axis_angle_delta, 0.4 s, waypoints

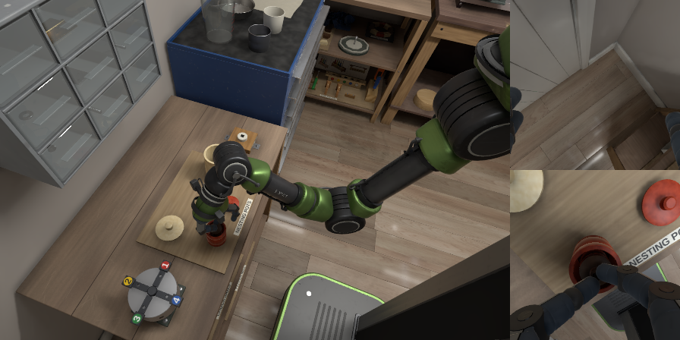R 505 -21 846, -3 -5 -100, -46 -88 6, 18, tips 0 -4 143, 12 10 147, -12 52 147. L 492 645 856, 28 28 -92, 78 -63 4, 126, tips 0 75 145, 12 -74 147, -12 -74 147. Camera 323 274 1572, 17 -57 -81, -93 -37 6

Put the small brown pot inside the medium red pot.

right position: 0.1 0.0 -2.2; rotation: 0.15 -0.99 0.06 0.1; gripper: 0.4; thumb: 0.0 0.3 -0.2; index: 0.0 -0.4 -0.2; middle: 0.0 0.0 0.0
left position: 0.0 0.0 0.0
